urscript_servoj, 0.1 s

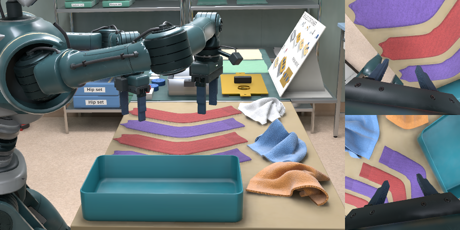R joints 107 43 -100 98 -77 90 -81, 471 -193 164, 0 0 -100, -71 -71 1, 73. L joints 81 19 -81 117 86 -100 117, 329 15 98, 0 0 -100, 33 -94 0, 72. Torso joints 364. Base. Camera -76 -1391 576, 33 89 -32, 93 -36 -3
servoj([1.8681, 0.7437, -1.7411, 1.7122, -1.3493, 1.5795, -1.4088]) # right
rq_move(86) # right
servoj([1.4201, 0.3312, -1.4074, 2.0497, 1.4930, -1.7386, 2.0406]) # left
rq_move(89) # left
set_torso([0.364])
set_base([0.000, 0.000, 0.0000])

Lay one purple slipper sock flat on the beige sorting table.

servoj([1.8342, 0.7238, -1.7600, 1.6666, -1.3789, 1.5377, -1.2944]) # right
rq_move(97) # right
servoj([1.4018, 0.2720, -1.4270, 2.0500, 1.4617, -1.7273, 2.1634]) # left
rq_move(103) # left
